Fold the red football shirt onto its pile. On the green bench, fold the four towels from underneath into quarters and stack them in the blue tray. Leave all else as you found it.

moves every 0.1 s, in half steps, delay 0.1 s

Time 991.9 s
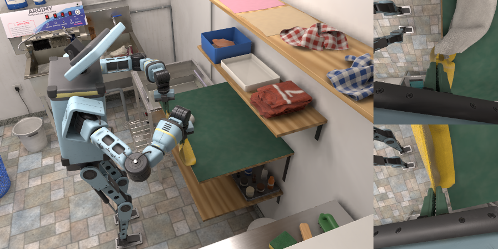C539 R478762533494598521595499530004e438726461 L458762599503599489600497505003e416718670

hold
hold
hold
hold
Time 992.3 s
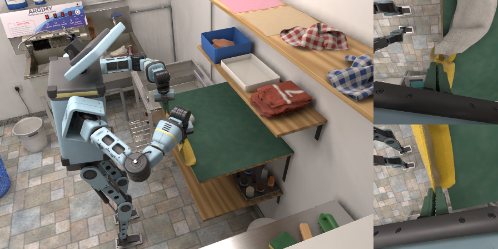C539 R478762533494598521595499530004e438726461 L458762599503599489600497505003e416718670

hold
hold
hold
hold
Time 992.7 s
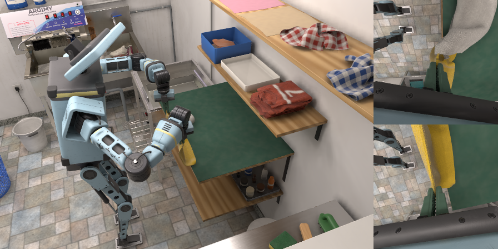C539 R478762533494598521595499530004e438726461 L458762599503599489600497505003e416718670

hold
R508492498498500498500 L506492507502500500500
R516482500499500496500 L512482510502500498500
R525472503501500496500 L522472514503500495500
R530466506501500496500 L528468514503500495500
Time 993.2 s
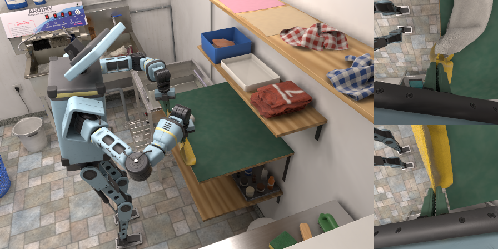C539 R480760534496598521595498530004e439725462 L459760600505599489600495505003e416717670

R532464507499500494500 L530464514503500495500
R532464507499500494500 L530462514503500495500
R533462509501500494500 L530462516503500495500
R535462511500502492500 L532464515505500493500
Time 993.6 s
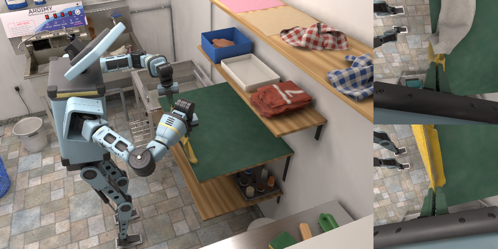C539 R487752536499598522595494530004e442724466 L466752602509599491600491505003e417712669

R535466511500502492500 L533466519505500493500
R536468512500500492500 L535468521503500493500
R536470516502500491500 L535470521503500493500
R538470516502500491500 L536470523505498493500e501474496
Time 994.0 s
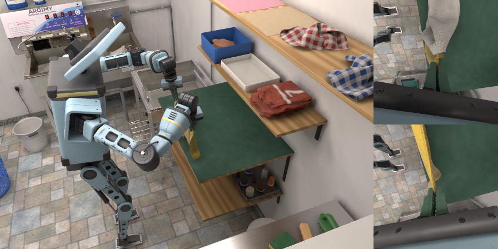C539 R494745539505597523595488530004e446722470 L473745605514599492599486504003e417708667

R539472518500500492500 L536472525505498493500e500474498
R539474520500500492500 L536474525503500493500e500480498
R540480522502502491500 L537480529502500491500e498486500
R538484524504502489500 L538482530504500489500
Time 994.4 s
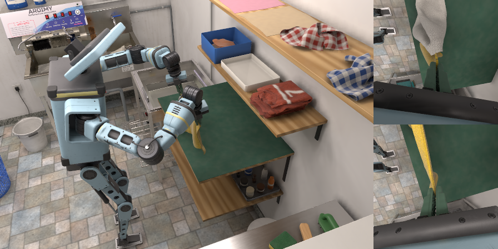C539 R502740543509596525594483530004e450719477 L481740609519598494598481505003e418704666

R539486528503500487500 L538486534506500488500
R540492530501500487500 L539492536506500488500
R542494532501500487500 L539492538504500489500
R542492532503500487500 L539492538503500487500
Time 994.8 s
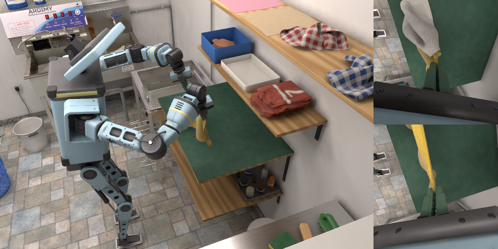C539 R510738550517595527592475529004e453718483 L489737616527596497596474504003e417702666

R540492532503502487500 L539492536505500487500
R540494530503502487500 L539494536506498488500
R540496530503500487500 L541496536504498489500
R542498530504500489500 L541498536504500489500
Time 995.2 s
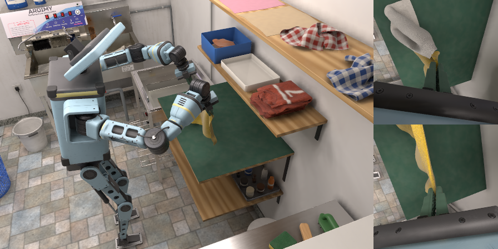C539 R518736557525592530590467528004e456717489 L497736623534594499594466504003e417702667

R542500532504502489500 L541502536506500488500
R542502530501502487500 L541502536504500489500
R542502530501500487500 L538502534504500489500e500498502
R540502530504500489500 L538502534504500489500e500496502
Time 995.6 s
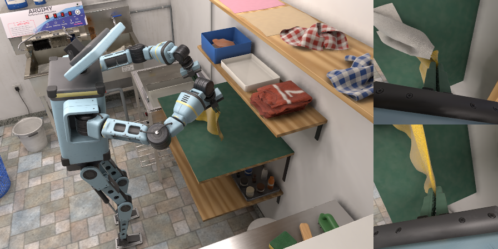C539 R526737563531590532587460527004e458716496 L506737629541591501591459503003e418702666

R532502524502500491500 L531502530504500491500
R524500515500502492500 L523498521503500493500
R514498507501502494500 L513498513
hold
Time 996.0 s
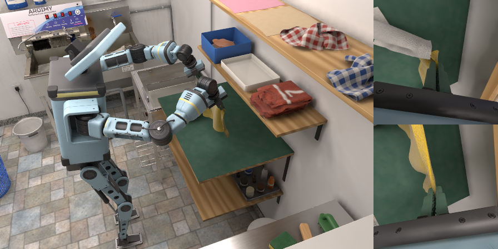C539 R532737568536587533585455527004e460716501 L512737634546589502589454502003e418702665

hold
hold
hold
hold
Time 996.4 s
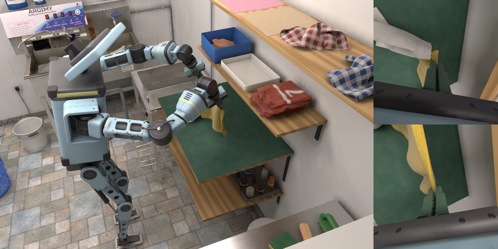C539 R533737568536587533585454526004e460716502 L512737634546589502589454502003e418702665

hold
hold
hold
hold
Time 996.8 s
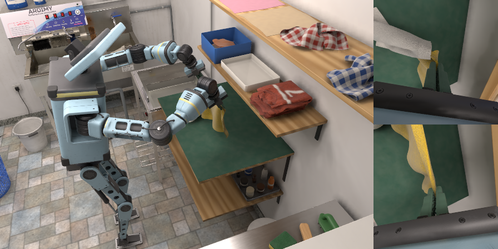C539 R533737568536587533585454526004e460716502 L512737634546589502589454502003e418702665

hold
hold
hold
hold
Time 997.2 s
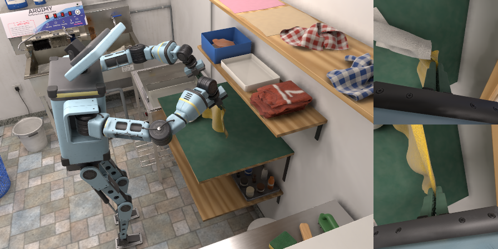C539 R533737568536587533585454526004e460716502 L512737634546589502589454502003e418702665

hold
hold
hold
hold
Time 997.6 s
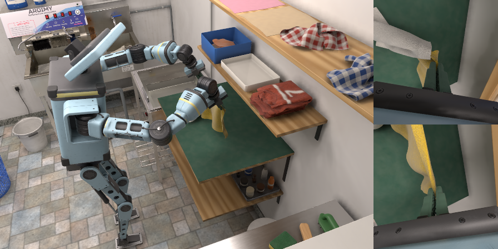C539 R533737568536587533585454526004e460716502 L512737634546589502589454502003e418702665

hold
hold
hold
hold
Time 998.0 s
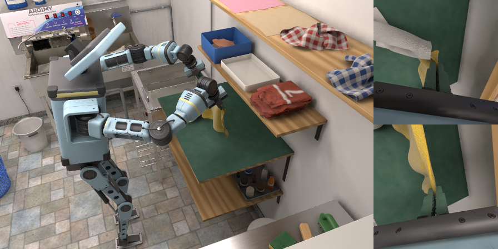C539 R533737568536587533585454526004e460716502 L512737634546589502589454502003e418702665

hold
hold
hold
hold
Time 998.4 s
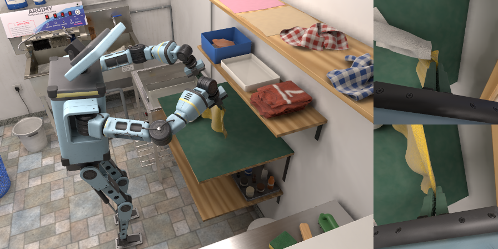C539 R533737568536587533585454526004e460716502 L512737634546589502589454502003e418702665

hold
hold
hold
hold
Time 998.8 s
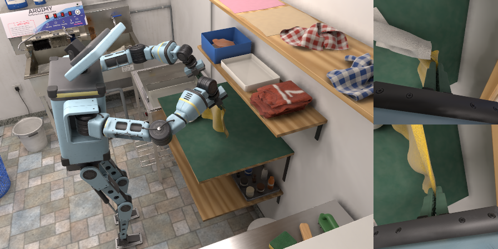C539 R533737568536587533585454526004e460716502 L512737634546589502589454502003e418702665

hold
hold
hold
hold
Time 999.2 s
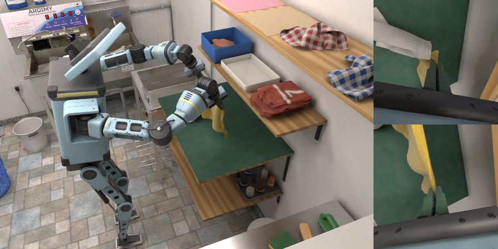C539 R533737568536587533585454526004e460716502 L512737634546589502589454502003e418702665

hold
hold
R500500492500500500500 L499498496
R500500482498500502500 L497500486
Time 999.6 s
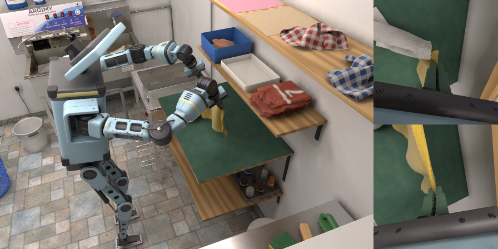C539 R533737568536587533585454526004e460716502 L512737634546589502589454502003e418702665

R498502472 L495500477500500502500
R496502466499500504500 L495502470499500506500
R496506462497500505500 L495502468499500506500
R496506462497502505500 L493504467499500504500
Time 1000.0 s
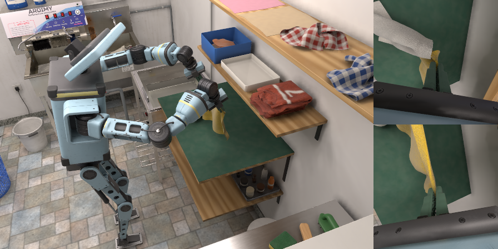C539 R532738562533588533586457527004e459716498 L511738628543590502590457502003e419702662

R492510465497502507500 L489508470497498507500
R490512465498500509500 L487512470498500509500
R488514466496500509500 L486514472498500509500
R486516466496500509500 L484516473498500509500
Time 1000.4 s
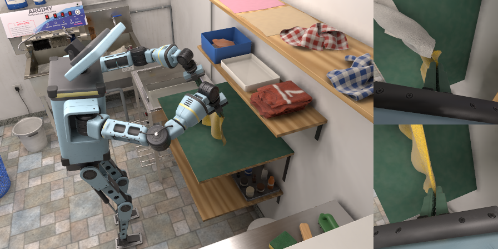C539 R530740555529591531588462528004e458717494 L509740621538592500592462503003e421702657

R483520471496500509500 L482518475498500509500
R482520473496500511500 L483520479498500511500
R482522475496502509500 L480522482498500511500
R481524478496502509500 L478522484498500509500
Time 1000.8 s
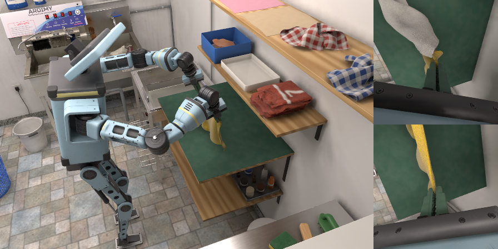C539 R526744550523593529591469529004e456718490 L505744616532595498595468503003e421704654

R477526481496500509500 L477524487498500509500
R476524485496500509500 L475524489498500509500e498508509
R476526485496500509500 L474526492498500509500e496508511
R476528485498500509500 L474524492498498509500
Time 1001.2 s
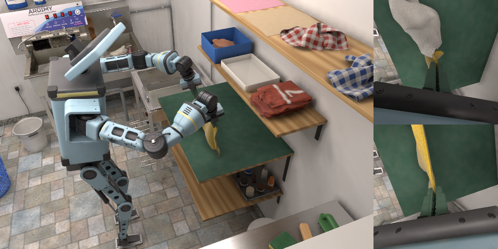C539 R521749546517595527592475529004e455721486 L500749612527596497596473504003e421707655

R474524485498500509500 L474524492498498509500
R474526485496502509500 L472526492498500509500
R475524487495502507500 L472524494498500509500
R473524490497500507500 L470524496500500508500
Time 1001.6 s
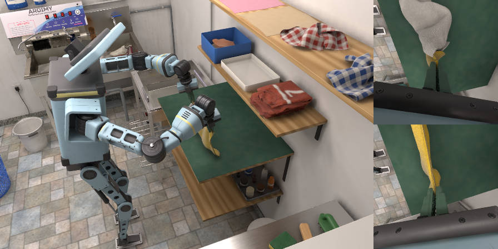C539 R515754544512596526594481529004e453723483 L495754610522598495598479504003e421710657

R471524488497500507500 L470522496499500506500
R471522488497500507500 L470524494497500507500
R471522488497500507500 L470522494498500509500
R473520488497500507500 L468518495500500508500
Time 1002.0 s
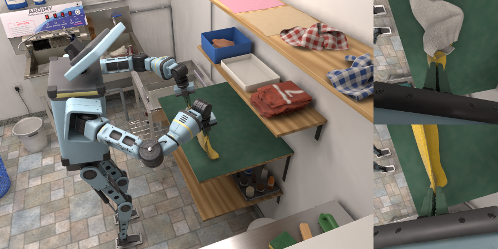C539 R509759542508597525594485530004e450725479 L489759608517598493598483505003e420713660

R470516486497500507500 L466516493499500506500
R466514487497500507500 L466514493499500506500
R466512487497502507500 L466512493499500506500
R466510487497502505500 L464510494499500506500e493502516
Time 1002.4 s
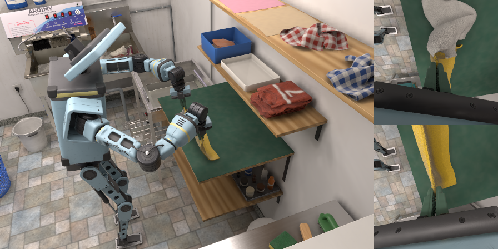C539 R502762540504597524595489530004e448727475 L482762606513599492599487505003e419716662

R466508487497500505500 L464508494499500506500
R466506487497500507500 L464506494499500506500
R466508485497500507500 L461506492499500506500
R466506487497500505500 L464504494499500506500
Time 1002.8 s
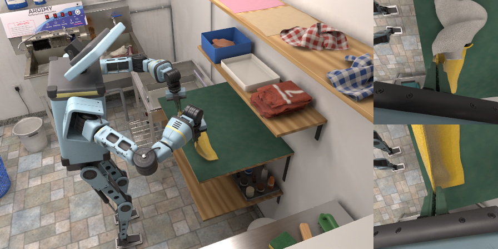C539 R495764537500597522595493530004e445727470 L474764603510599491599490505003e418717665

R473502488497500505500 L470502496499500506500
R479502490 L479502499
L488502501
hold
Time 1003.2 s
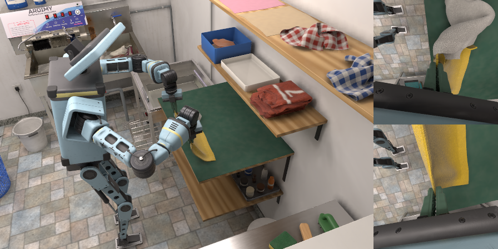C539 R489765536498598522595495530004e442728467 L469764602507599490600493505003e417719666

hold
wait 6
R500500492 L498500498500500502500
R499500486498502502500 L496500493498500502500
R498502480 L495502487496500501500
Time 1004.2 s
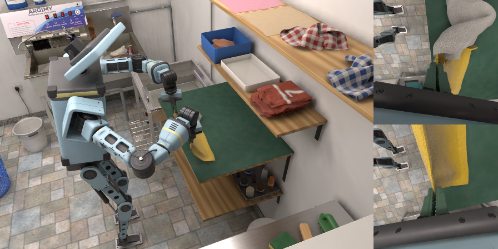C539 R489765535498598522595495530004e442727466 L469764601507599490600493505003e417719666

R497502476 L494504483496500501500
R496502474 L494504481496500501500
R496504474497500503500 L495502479496500501500
R496504474 L493502479494500501500
